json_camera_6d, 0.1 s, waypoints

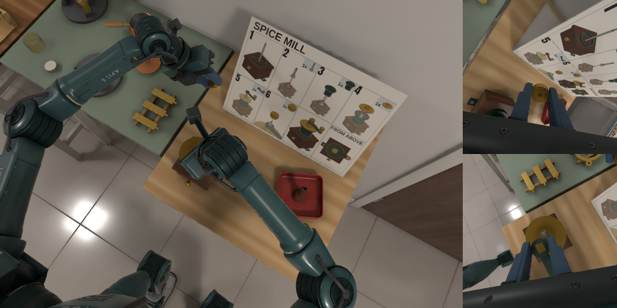R -79 -7 751, -33 -5 94, 72 -66 22, 27. L -49 -181 806, 50 23 83, 86 -6 -50, 25. Base. Camera 927, 0 -32 -95
{"right": {"position": [-0.079, -0.007, 0.751], "rotation": [-0.608, -0.752, -0.253, 0.721, -0.657, 0.221], "gripper": 0.027}, "left": {"position": [-0.049, -0.181, 0.806], "rotation": [0.064, -0.970, 0.233, 0.861, -0.065, -0.504], "gripper": 0.025}, "base": [0.000, 0.000, 0.000]}

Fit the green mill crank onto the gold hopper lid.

{"right": {"position": [-0.086, -0.019, 0.762], "rotation": [-0.602, -0.756, -0.257, 0.728, -0.652, 0.211], "gripper": 0.017}, "left": {"position": [-0.049, -0.180, 0.806], "rotation": [0.064, -0.970, 0.233, 0.861, -0.065, -0.505], "gripper": 0.015}, "base": [0.000, 0.000, 0.000]}
